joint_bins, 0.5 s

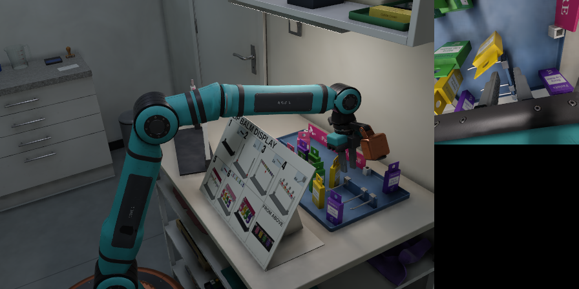R joints 23 17 81 -9 77 77, 771 -340 90, 1 -18 -98, 99 -14 4, 25. Base. Camera -135 -1032 809, 46 74 -49, 82 -56 -8

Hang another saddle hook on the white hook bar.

128 129 138 128 117 130 58 128 128 128
